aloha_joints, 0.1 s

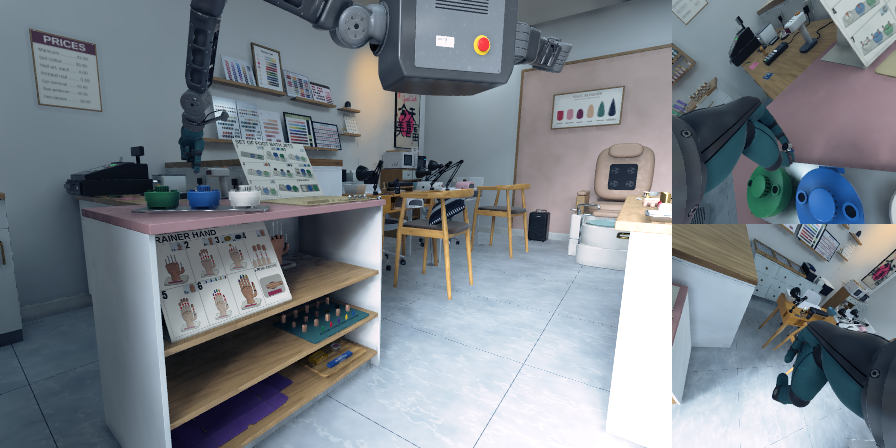R joints 98 70 -75 110 76 -81 40, 544 -333 1260, 1 0 -100, 100 -1 1, 11, tips 17 29 107, 17 65 108, 7 44 74, -10 40 66. L joints 20 114 -75 100 -9 -1 122, 311 690 931, 0 1 -100, -93 -37 -1, 6, tips 15 -32 124, 16 -60 125, 7 -45 63, -10 -43 56. Torso joints 427. Base. Camera -900 531 916, 96 -25 -15, -25 -97 0
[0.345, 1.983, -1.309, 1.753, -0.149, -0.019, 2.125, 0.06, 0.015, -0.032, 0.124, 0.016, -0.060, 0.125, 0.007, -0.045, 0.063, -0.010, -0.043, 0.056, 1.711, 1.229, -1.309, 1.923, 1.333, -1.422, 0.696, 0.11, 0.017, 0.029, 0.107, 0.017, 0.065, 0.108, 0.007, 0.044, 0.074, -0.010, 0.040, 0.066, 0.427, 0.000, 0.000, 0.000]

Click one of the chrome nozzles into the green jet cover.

[0.500, 1.946, -1.431, 1.575, -0.166, 0.146, 2.064, 0.00, 0.016, -0.043, 0.121, 0.018, -0.049, 0.122, 0.007, -0.045, 0.063, -0.010, -0.043, 0.056, 1.711, 1.229, -1.309, 1.923, 1.332, -1.423, 0.696, 0.11, 0.017, 0.028, 0.107, 0.018, 0.065, 0.108, 0.007, 0.044, 0.073, -0.010, 0.040, 0.065, 0.427, 0.000, 0.000, 0.000]
